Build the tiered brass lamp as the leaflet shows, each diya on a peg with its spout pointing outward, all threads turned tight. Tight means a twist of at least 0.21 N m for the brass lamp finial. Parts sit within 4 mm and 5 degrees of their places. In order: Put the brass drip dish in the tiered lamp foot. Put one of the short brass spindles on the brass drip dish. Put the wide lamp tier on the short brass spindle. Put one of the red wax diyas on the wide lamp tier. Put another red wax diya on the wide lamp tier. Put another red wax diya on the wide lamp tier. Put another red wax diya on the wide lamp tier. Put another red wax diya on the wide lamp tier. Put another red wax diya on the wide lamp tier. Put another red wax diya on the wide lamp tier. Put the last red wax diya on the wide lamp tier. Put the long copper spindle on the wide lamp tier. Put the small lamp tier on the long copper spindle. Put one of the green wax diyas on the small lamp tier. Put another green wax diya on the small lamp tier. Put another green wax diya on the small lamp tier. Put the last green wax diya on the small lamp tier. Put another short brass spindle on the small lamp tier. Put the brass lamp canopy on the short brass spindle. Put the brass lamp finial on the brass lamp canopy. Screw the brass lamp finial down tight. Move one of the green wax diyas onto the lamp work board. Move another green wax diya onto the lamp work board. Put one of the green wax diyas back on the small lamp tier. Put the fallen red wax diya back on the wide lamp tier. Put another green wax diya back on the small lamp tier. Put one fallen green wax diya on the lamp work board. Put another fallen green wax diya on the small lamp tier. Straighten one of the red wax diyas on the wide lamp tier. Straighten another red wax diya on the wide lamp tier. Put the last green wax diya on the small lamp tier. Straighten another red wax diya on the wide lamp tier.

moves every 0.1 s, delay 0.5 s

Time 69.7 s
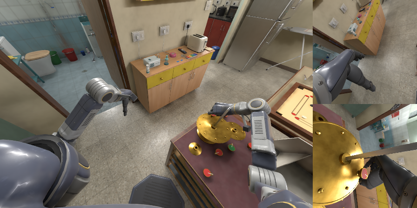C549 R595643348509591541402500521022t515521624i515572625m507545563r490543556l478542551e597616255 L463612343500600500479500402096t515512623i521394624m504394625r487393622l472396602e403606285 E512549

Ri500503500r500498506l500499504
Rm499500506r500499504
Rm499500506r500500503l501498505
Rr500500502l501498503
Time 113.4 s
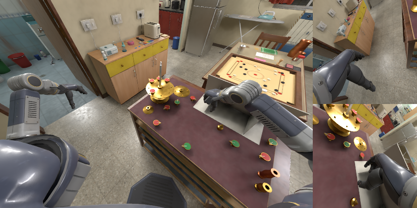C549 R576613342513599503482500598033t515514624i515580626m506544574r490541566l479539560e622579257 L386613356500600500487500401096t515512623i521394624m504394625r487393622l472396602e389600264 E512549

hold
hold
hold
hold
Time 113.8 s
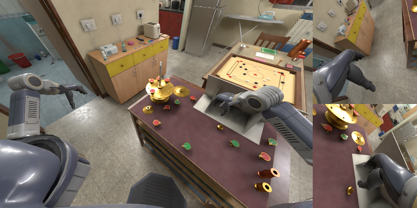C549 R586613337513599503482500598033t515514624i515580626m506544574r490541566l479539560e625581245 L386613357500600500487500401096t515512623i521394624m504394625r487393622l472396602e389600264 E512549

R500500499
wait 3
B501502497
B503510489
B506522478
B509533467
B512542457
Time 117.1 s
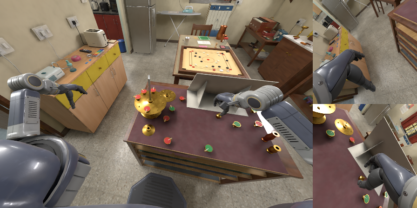C549 R586613337513599502482500598033t515514624i515580626m506544574r490541566l479539560e625581245 L386614357500600500487500401096t515512623i521394624m504394625r487393622l472396602e390600264 E512549

R548513496500508506500e500508479
R551514495499509506500e500506481
R552514496500509506500e498507485
R551514496500509506500e497508489
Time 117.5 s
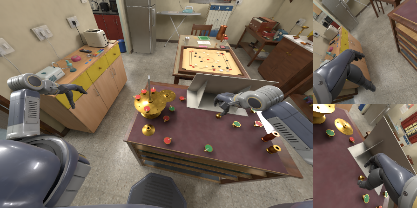C549 R588614337513599502483500599033t515514624i515580626m506544574r490541566l479539560e625581244 L386614357500600500487500401096t515512623i521394624m504394625r487393622l472396602e389600264 E512549

R551514496500510506500e498506492
R551514496501510505500e498506496
R551514496501509505500e498505499
R551515495501509505500e499503503
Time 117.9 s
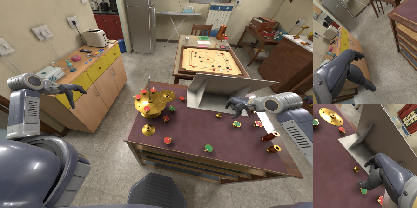C549 R607619336505600500495500600034t515513624i515580626m506544574r490541566l479539560e624585235 L386613357500600500487500401096t515512623i521394624m504394625r487393622l472396602e389599264 E512549

R551514495501509505500e499501507
R550515495501509505500e499500511
R547516496501509505500e499500515
R536516497501507504500e498501514
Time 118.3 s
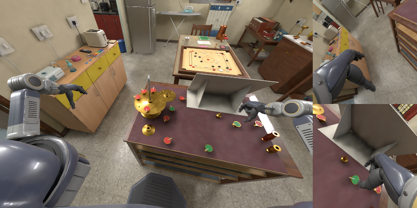C549 R629626334496600501510500600034t515513624i515580626m506544574r490541566l479539560e623588231 L386614357500600500487500401096t515512623i521394624m504394625r487393622l472396602e389600264 E512549

R523514497501505502500e499501511
R511509498
hold
R500499499
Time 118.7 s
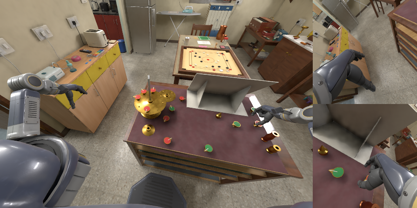C549 R651633333487599503523500597034t515513624i515580626m506544574r490541566l479539560e623589234 L386613357500600500487500401096t515512623i521394624m504394625r487393622l472396602e389600264 E512549

hold
R500500499
R500505500
R501510501
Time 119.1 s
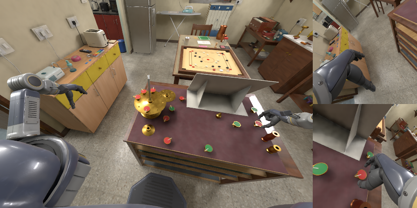C549 R662639332483598505530500595034t515513624i515580626m506544574r490541566l479539560e622589239 L386613357500600500487500401096t515512623i521394624m504394625r487393622l472396602e389600264 E512549

R501512501
R500511500
R499507499
hold
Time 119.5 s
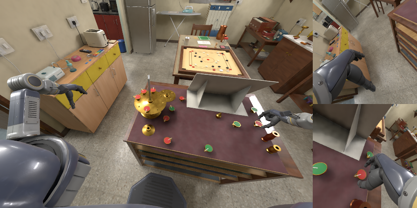C549 R662639332484598505530500595034t515513624i515580626m506544574r490541566l479539560e622589239 L386613357500600500487500401096t515512623i521394624m504394625r487393622l472396602e389600264 E512549

R500499499501500500500
Rt500504500i500495500
Rt500505500
Rt500505500i500495500
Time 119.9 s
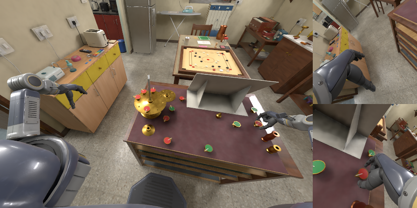C549 R662644332483598505530500595034t515513624i515580626m506544574r490541566l479539560e621591240 L386613357500600500487500401096t515512623i521394624m504394625r487393622l472396602e389600264 E512549

Rt500504500i500494500
Rt500504500i500494500
Rt500504500i500494500
Rt500504500i500493500
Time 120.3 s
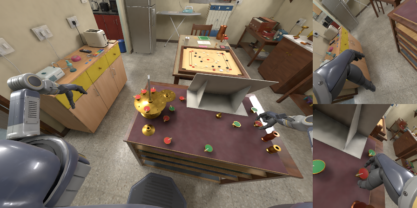C549 R662644332483598506530499595031t515515624i515578626m506544574r490541566l479539560e621592240 L386613357500600500487500401096t515512623i521394624m504394625r487393622l472396602e389600264 E512549

Ri501495499
Rt500508499i501491498m500500498r500500498l500501498
Rt501514497i502487496m500500497r500500497l501500497
hold
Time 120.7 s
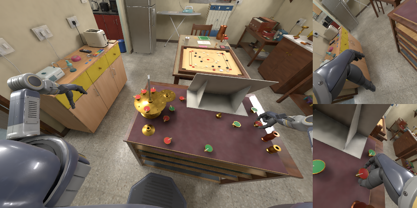C549 R662644332483598506530499595024t515519625i515572626m506544574r490541566l479539560e621592240 L386613357500600500487500401096t515512623i521394624m504394625r487393622l472396602e389600264 E512549

Rt501516497i501486497m500500497r500500497l501500497
Rt501515497m500500497r500500497
Ri502486497m500500497l500500498
Rm500500497r500500497l500500498
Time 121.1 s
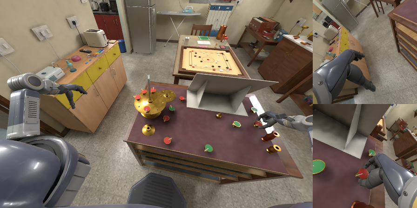C549 R662644332483598506530499595022t515519625i515570626m506544573r490541565l479539559e621591240 L386613357500600500487500401096t515512623i521394624m504394625r487393622l472396602e389600264 E512549

hold
Rt501514497m500500497r500500497l500501498
R499499499
Rm500500497r499501498l500501498
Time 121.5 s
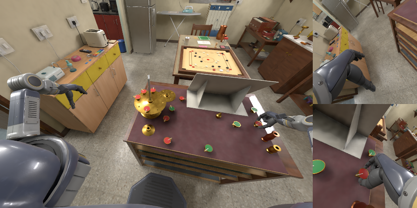C549 R662644332483598506530499595021t515521624i514570626m507544569r490540562l479539555e621591240 L386613357500600500487500401096t515512623i521394624m504394625r487393622l472396602e389600264 E512549

R499499499
hold
Rm500501499r500501499l500501499
hold
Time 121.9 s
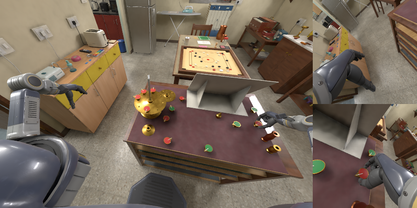C549 R662644332483598506530499595021t515521624i515570626m507544566r491540559l479540553e621592240 L386613357500600500487500401096t515512623i521394624m504394625r487393622l472396602e389600264 E512549

R500495499
R499488499r500501499
R494479499
R484470497
R471468495500499500500e505493480
R459472494500498500500e503496478
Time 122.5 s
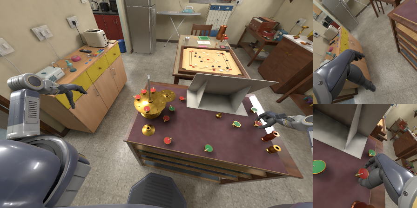C549 R662644332483598506530500595022t515521624i515570626m507545563r490542557l478541551e621592240 L386613357500600500487500401096t515512623i521394624m504394625r487393622l472396602e389600264 E512549

R450480493e500501479
R446486493500498501500e498504481
R445488493
R445489493500498501500
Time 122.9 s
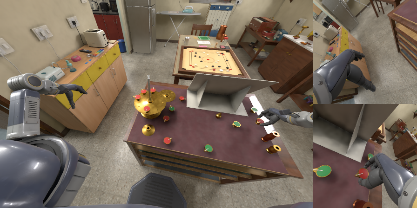C549 R655633332484598506530499595022t515521624i515570626m507545563r490542556l478542551e623589234 L386613356500600500487500401096t515512623i521394624m504394625r487393622l472396602e389600264 E512549

R445489492
R445489492500498500500e499501496
R445490493e501498500
R446489493500498501500
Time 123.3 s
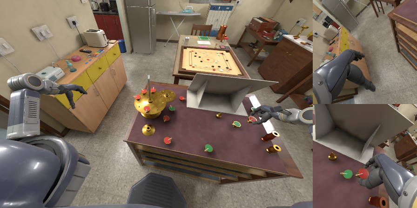C549 R636626329484598506528499596022t515521624i515570626m507545563r490542556l478542551e623590227 L386613357500600500487500401096t515512623i521394624m504394625r487393622l472396602e389599264 E512549

R446489492
R445490492499498501500
R445490493499498500500e503497520
R446489494500498500500e503495526
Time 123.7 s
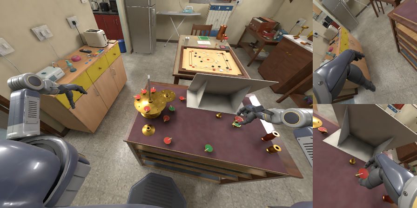C549 R612622326484599505526499597022t515521624i515570626m507545563r490542556l478542551e621592223 L386613357500600500487500401096t515512623i521394624m504394625r487393622l472396602e389599264 E512549

R446489494e501496532
R446490495500499501500e498496540
R446490496500498500500e495495547
R445490497500498500500e490493553
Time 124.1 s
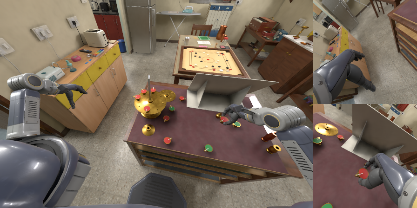C549 R588617324483598504523500597022t515521624i515570626m507545563r490542556l478542551e621593226 L386613357500600500487500401096t515512623i521394624m504394625r487393622l472396602e389599264 E512549

R445491498e484492557
R445491498500498501500e477491559
R446491500e470489559
R446492503500498500500e463489557
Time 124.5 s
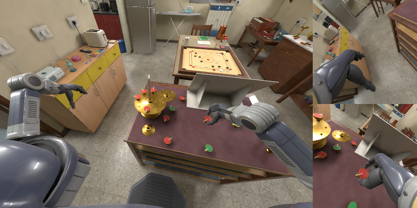C549 R562612321483598504521499598022t515521624i515570626m507545563r490542556l478542551e621590245 L386613357500600500487500401096t515512623i521394624m504394625r487393622l472396602e389599264 E512549

R445492505500498500500e457489553
R445493507e454489547
R447494510500498501500e452489539
R448495514e453491532
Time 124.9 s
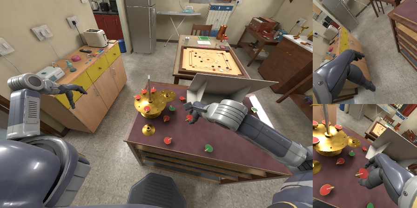C549 R540609321483598504519499598022t515521624i515570626m507545563r490542556l478542551e615587264 L386613357500600500487500401096t515512623i521394624m504394625r487393622l472396602e389599264 E512549

R450497520e455491526
R453499526501498500500e457491520
R456500530e459490516
R457501533500498501500e459490513
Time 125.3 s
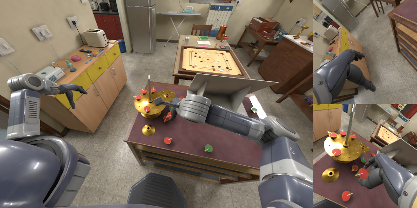C549 R517606324483598503517500599022t515521624i515570626m507545563r490542556l478542551e598583287 L386614356500600500487500401096t515512623i521394624m504394625r487393622l472396602e390600264 E512549

R460504534e461493509
R463508533501499501500e462495506
R471513526
R482517515
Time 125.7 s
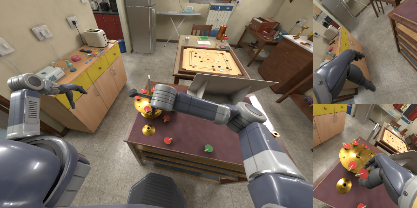C549 R495606334483599503514500599022t515521624i515570626m507545563r490542556l478542551e578578299 L386614356500600500487500401096t515512623i521394624m504394625r487393622l472396602e390600264 E512549

R493514507501499501500
hold
R502501500
hold
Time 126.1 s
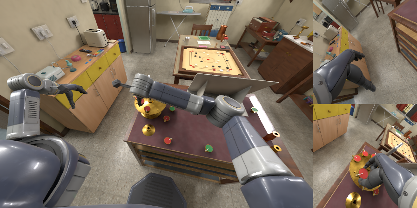C549 R478608349483598502513500599022t515521624i515570626m507545563r490542556l478542551e561574303 L386613356500600500487500401096t515512623i521394624m504394625r487393622l472396602e390599264 E512549

hold
hold
hold
R502499498
